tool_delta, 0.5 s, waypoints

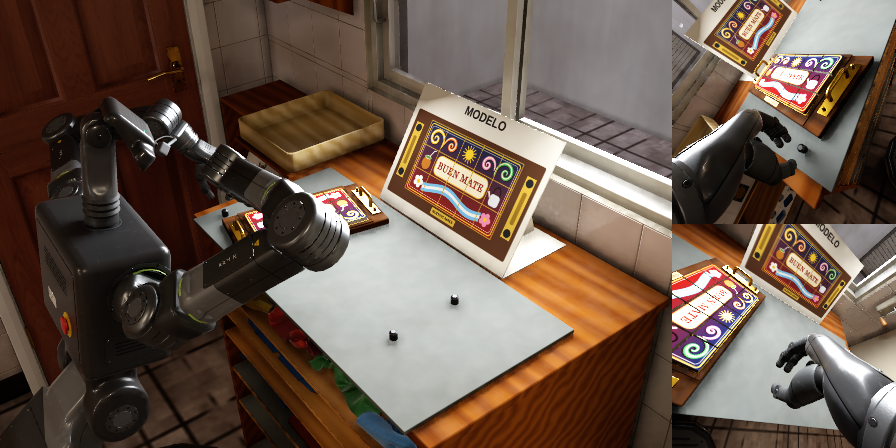R -149 813 1204, 0 100 0, 94 0 34, 24, tips 15 27 124, 24 66 125, 6 67 125, -10 40 66, -22 39 59. L -338 866 1492, 0 100 0, -100 0 3, 27, tips 15 -27 124, 24 -69 125, 6 -68 124, -10 -40 65, -21 -39 59. Base. Camera 1811, -4 54 84, 100 7 0

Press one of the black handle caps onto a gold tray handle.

R369549481500500505499t500500500i500500500m500500500r500500500l500500500 L510495515500500505505t500503501i500499501m500498501r500501502l500499501 B500500500
